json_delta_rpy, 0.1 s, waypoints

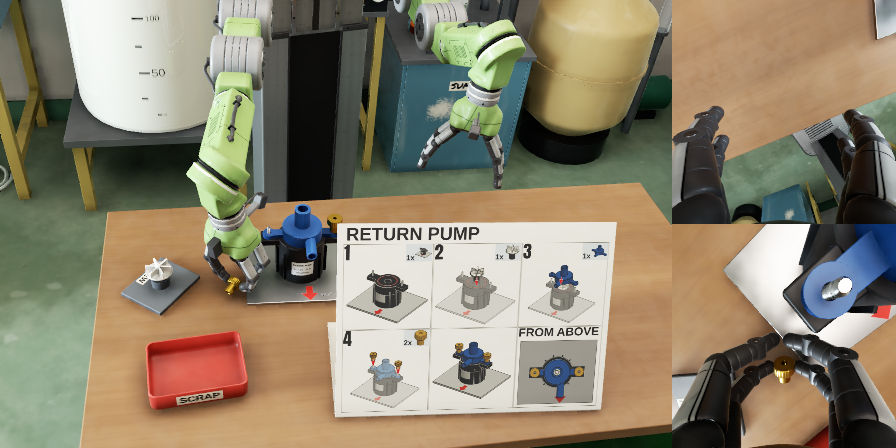R 587 -352 888, -10 14 -99, 80 61 0, 3, tips 19 -12 143, 18 7 142, -18 19 146, -18 -19 146. L 521 101 986, 2 -11 -99, -57 -82 8, 126, tips 18 74 147, 18 -74 147, -18 -74 147, -18 74 147. Base. Camera 1517 -556 1833, -70 29 -65, 33 94 5

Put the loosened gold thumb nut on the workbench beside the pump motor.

{"right": {"position": {"x": -0.1, "y": -0.6, "z": 14.9}, "rotation": {"roll": 0.0, "pitch": 0.3, "yaw": -0.5}, "thumb": {"thumb_x": 0.0, "thumb_y": 0.1, "thumb_z": 0.0}, "index": {"index_x": 0.0, "index_y": -0.3, "index_z": -0.6}, "middle": {"middle_x": 0.0, "middle_y": -11.4, "middle_z": -3.7}, "ring": {"ring_x": 0.0, "ring_y": 12.1, "ring_z": -4.2}}, "left": {"position": {"x": 0.4, "y": -0.4, "z": -0.1}, "rotation": {"roll": -0.1, "pitch": -0.1, "yaw": 0.0}}, "base": {"forward": 0.1, "left": 0.1, "turn_left": 0.0}}
